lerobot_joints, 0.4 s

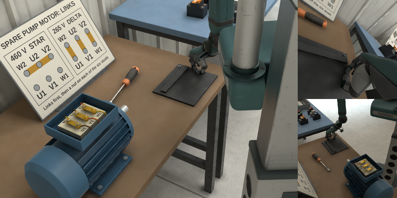R joints -26 71 112 -40 0, 469 220 6, 0 0 -100, 90 44 0, 0, tips 18 35 106, 19 55 108, 6 44 71. Torso joints 774. Base. Camera -720 336 868, 77 5 -64, 1 -100 -6
{"j1.pos": -26.4, "j2.pos": 71.3, "j3.pos": 111.9, "j4.pos": -40.1, "j5.pos": 0.2, "grip.pos": 0, "thumb_x.pos": 17.7, "thumb_y.pos": 34.7, "thumb_z.pos": 106.4, "index_x.pos": 19.1, "index_y.pos": 55.1, "index_z.pos": 108.0, "middle_x.pos": 6.0, "middle_y.pos": 43.7, "middle_z.pos": 70.9, "t1.pos": 774.0, "forward.pos": 0.0, "left.pos": 0.0, "turn_left.pos": 0.0}

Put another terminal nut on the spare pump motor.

{"j1.pos": -26.6, "j2.pos": 70.1, "j3.pos": 112.9, "j4.pos": -39.9, "j5.pos": 0.3, "grip.pos": 0, "thumb_x.pos": 18.1, "thumb_y.pos": 38.5, "thumb_z.pos": 104.4, "index_x.pos": 19.6, "index_y.pos": 52.0, "index_z.pos": 106.1, "middle_x.pos": 6.0, "middle_y.pos": 43.8, "middle_z.pos": 66.5, "t1.pos": 774.1, "forward.pos": 0.0, "left.pos": 0.0, "turn_left.pos": 0.0}
